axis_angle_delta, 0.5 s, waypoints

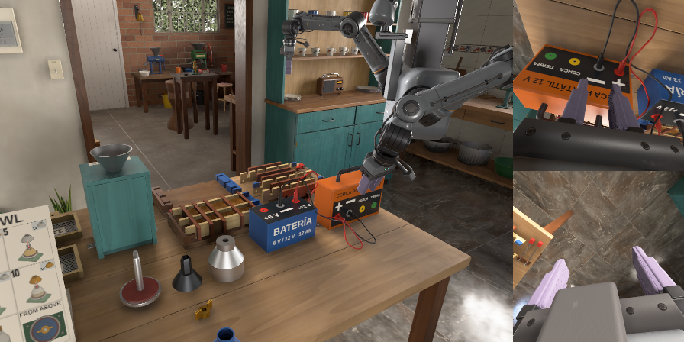R 540 -377 415, 0 0 -100, 0 -100 0, 94. L 261 501 170, 18 -36 -91, 80 59 -8, 32. Base. Camera 505 1534 638, 9 -92 -38, -99 -11 1

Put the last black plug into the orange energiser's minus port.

right position: 0.0 0.0 0.0
left position: -0.5 0.9 3.4; rotation: -0.81 0.54 -0.21 0.2
base: 0.0 0.0 0.0
